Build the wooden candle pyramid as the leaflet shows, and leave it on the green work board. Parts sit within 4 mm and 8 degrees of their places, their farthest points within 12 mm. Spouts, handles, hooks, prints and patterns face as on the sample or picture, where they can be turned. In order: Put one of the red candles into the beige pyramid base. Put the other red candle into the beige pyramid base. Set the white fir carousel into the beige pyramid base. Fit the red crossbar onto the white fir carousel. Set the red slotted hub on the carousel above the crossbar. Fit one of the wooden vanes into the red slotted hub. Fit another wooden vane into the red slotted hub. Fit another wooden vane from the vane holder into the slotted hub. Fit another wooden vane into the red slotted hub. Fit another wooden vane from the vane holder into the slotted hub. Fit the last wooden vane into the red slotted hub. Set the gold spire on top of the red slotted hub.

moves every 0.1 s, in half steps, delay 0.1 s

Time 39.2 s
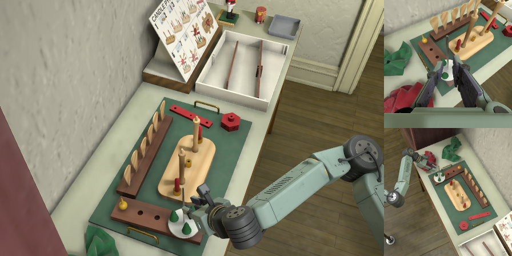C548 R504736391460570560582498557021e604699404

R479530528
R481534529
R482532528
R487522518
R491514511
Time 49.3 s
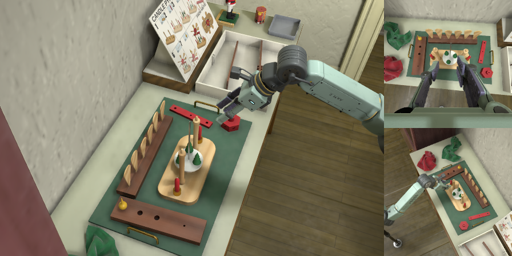C548 R524701448444581515528502596040e636695421

B518462500
B519460500
B521458500
B521459500
B521459500
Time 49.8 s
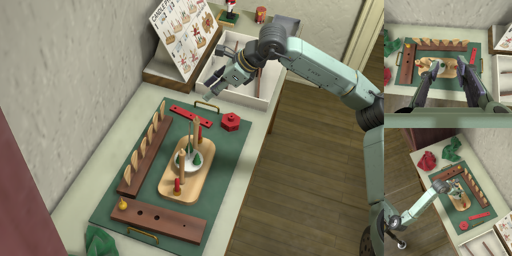C548 R516702469444581515528502596040e629695439

B520459500
B519459500
B519460500
B518464500
B516467500
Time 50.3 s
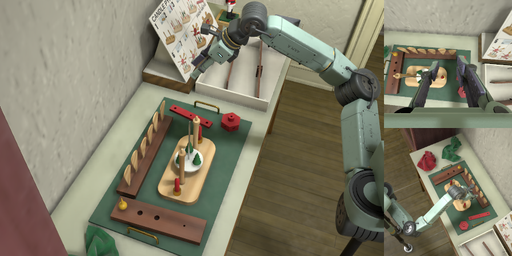C548 R507702493444581515528502596040e620695463

B514471500
B513474500
B511479500
B508485500
B505489500
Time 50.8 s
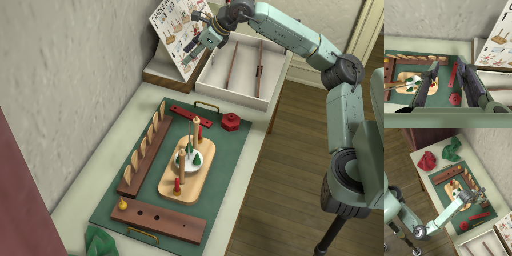C548 R501702507444582515528502596040e614695479

B502494500
hold
hold
hold
hold
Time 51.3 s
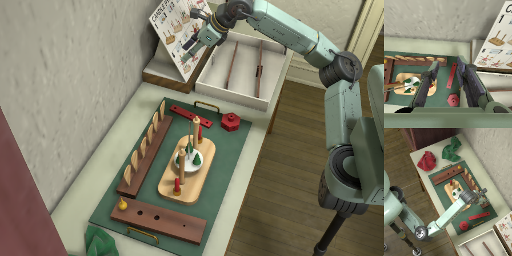C548 R501701509444581515528502596040e613695482

hold
hold
R501514501499502496500
R503530503496504493500
R503554503495506488500
R505576506494508481500
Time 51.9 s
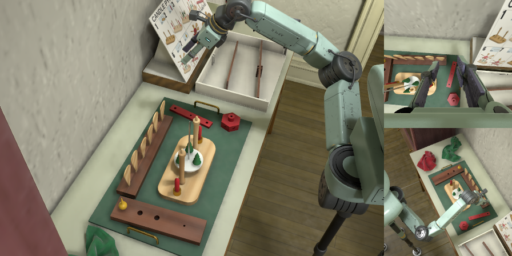C548 R501705510446583515529502596040e612695482

R505586506491508478500
R507588507491510478500
R507588507491510476500
R507588507491510476500
R505592509491512476500
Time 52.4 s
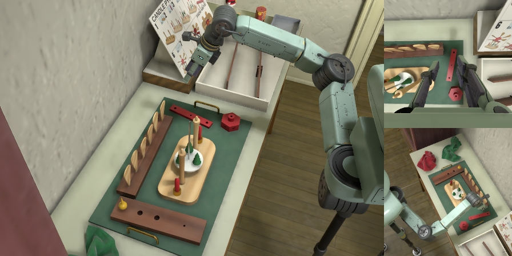C548 R503730512467594511539503592040e606700484

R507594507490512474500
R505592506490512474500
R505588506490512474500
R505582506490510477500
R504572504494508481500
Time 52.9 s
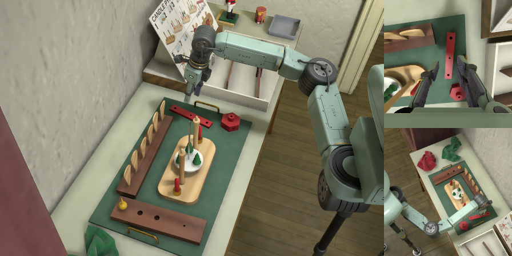C548 R505755513491600503549502587040e595707485

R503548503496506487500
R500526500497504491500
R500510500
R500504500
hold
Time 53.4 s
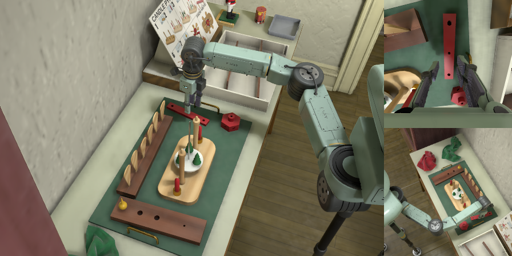C548 R505764514500600500553500585040e590709485

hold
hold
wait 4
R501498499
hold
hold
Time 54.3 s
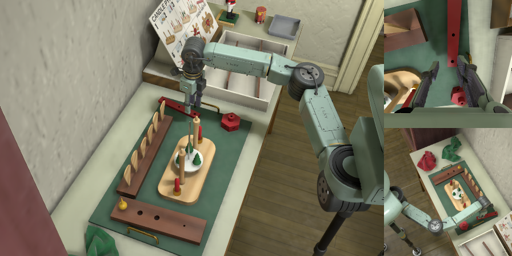C548 R505764514500600500553500585040e591709485

hold
R493498507
R484496515
R472496526
R468498536
R472504532
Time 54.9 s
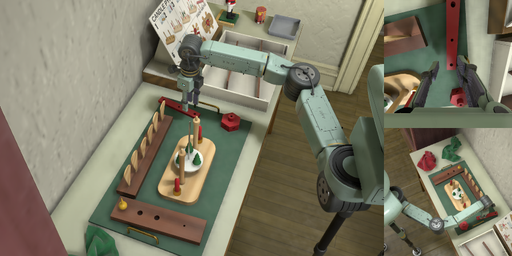C548 R502763517500600500553500585040e586709484

R482506522
R491504511
hold
hold
R501500501
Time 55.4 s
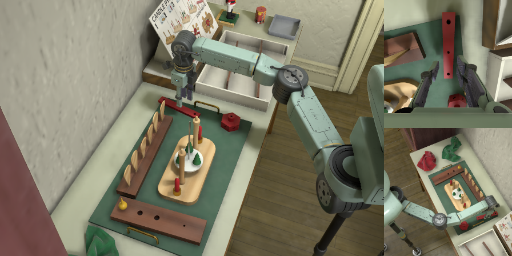C548 R497764522500600500553500585040e579710483

hold
hold
hold
R499512501
R497526503
R497540503
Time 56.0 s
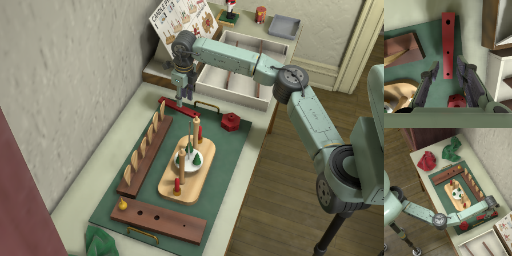C548 R497766522500600500553500585040e578711483

R499548501
R499540501
R501524501
R500512500
R500504500
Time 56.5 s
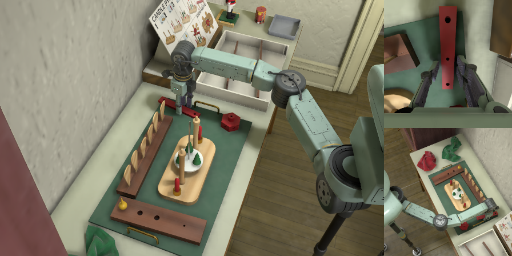C548 R497775523500600500553500585040e579715483

hold
hold
R500498500500500500460
hold
hold
hold
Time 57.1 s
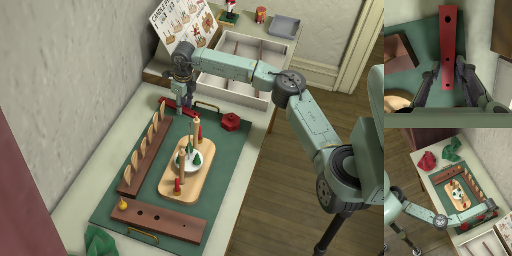C548 R497776523500600500553500585029e578715483

hold
hold
hold
hold
hold
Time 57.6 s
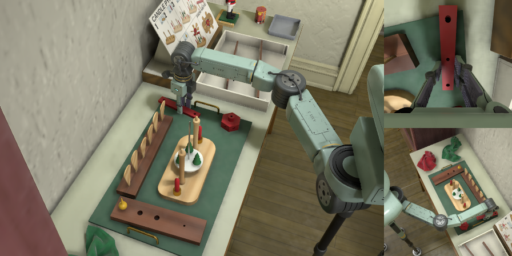C548 R497776523500600500553500585027e578715483

hold
R500494500
R500486500
R500472500
R503458497499502501500
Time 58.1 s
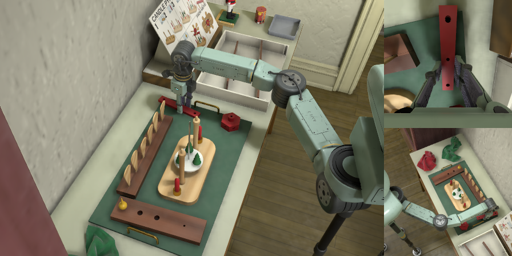C548 R497774523500600500553500585027e578715483

R512444486499510501500
R521434475500518500500
R528426460499526499500
R533422447497532500500
R535422440497536500500
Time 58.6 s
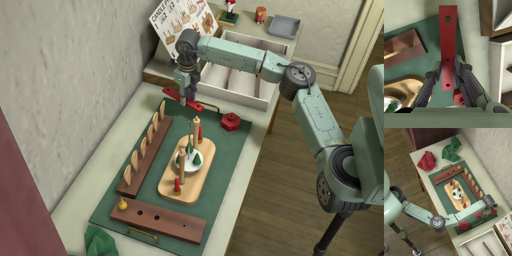C548 R501758517500600500563500578027e585706484

R533422436497538500500
R529426435496536498500e537462493
R527426432496536498500e530462491
R522428427497538500500
R518430426497538500500
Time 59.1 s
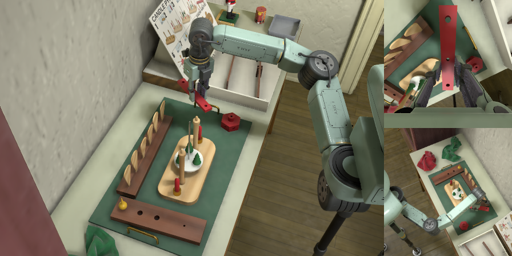C548 R510737500499600499586501552027e597694482

R513434423499536499500
R510438423499536499500e503474489
R506442421499536499500e495488494
R502448419497536500500e486500499
R497454418499536499500e476502501
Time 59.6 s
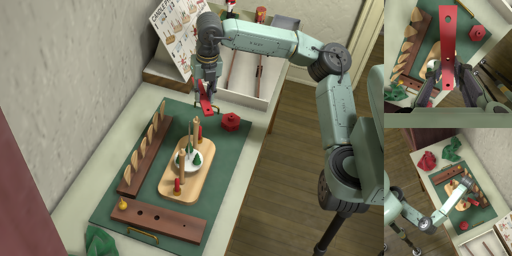C548 R513720479499600499598501520027e601685479

R493462419499536499500e469500499
R486472420499536499500e465494494
R483482426499536499500e465488492
R479496430499534499500e462490492
R477508443500530500500e463496493
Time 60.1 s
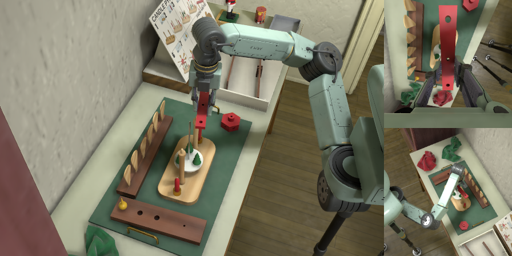C548 R511711458499600500599501485027e593684478

R479514460500522500500
R484512477500514500500
R495506491
R499502499500502500500
hold
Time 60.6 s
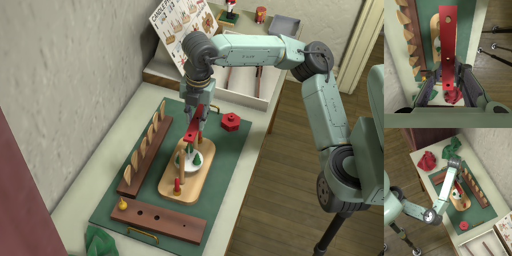C548 R507713448500600500595500468027e587682476

hold
hold
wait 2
R488500505
R478502509
R476506509
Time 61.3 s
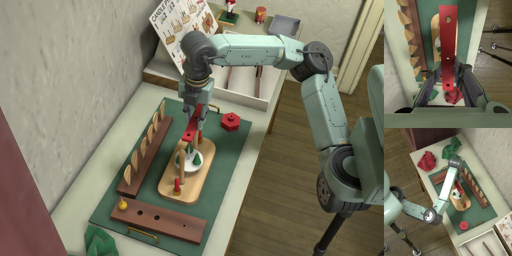C548 R505713449500600500595500468027e586682476

R481508509
R488508505500500500500
R496510501
R499512501
R500512500
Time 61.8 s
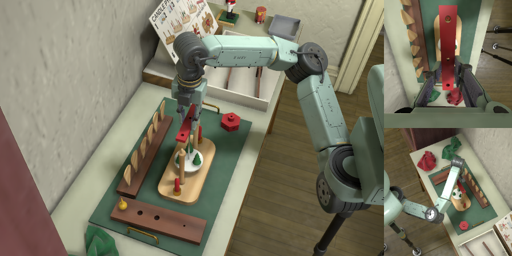C548 R501716450500600500595500468027e583683476

R500514500
R500520500
R500528500
R500530500
R500532500
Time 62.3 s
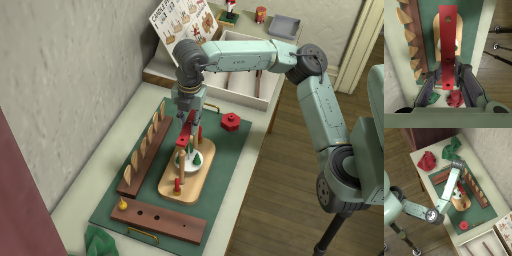C548 R501722450500600500595500468027e584686477

R501532499
R500526500
R500520500
R500516500
R500516500
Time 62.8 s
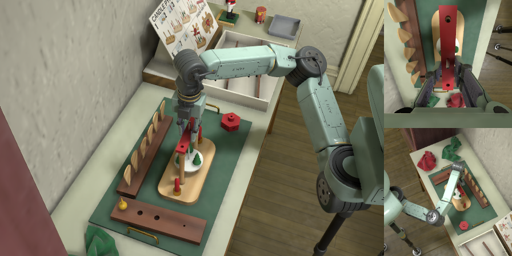C548 R501728450500600500595500468027e584689478

R500518500
R499526501
R499528501
R500526503
R499526501
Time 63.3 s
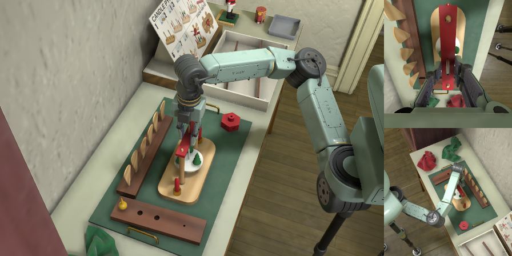C548 R501732450500600500595500468027e585691479

R499528501e497518506
R499530501
hold
hold
R500516503
R501504501501500499513
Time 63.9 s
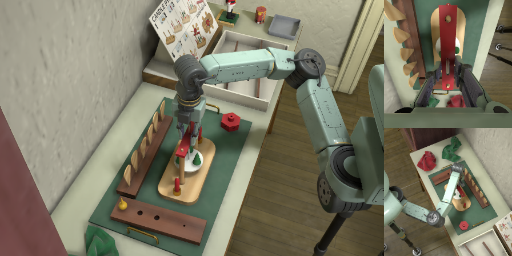C548 R501732450500600500595500468027e584692480

R501500501
hold
hold
hold
hold
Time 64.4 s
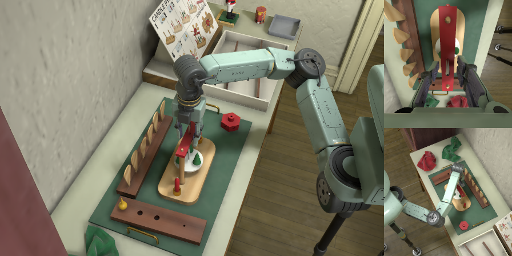C548 R502732450501600500595500468040e584691479

hold
hold
R500490500
R500476500
R500458500
R500446500
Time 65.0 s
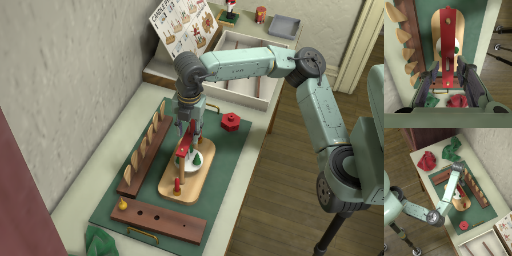C548 R501729450500600500595500468040e584690479

R505440506501500499500
R511442515506500500540
R526462533511500498540
R541482552519498496540e530498505
R549508564520498495500e539514513
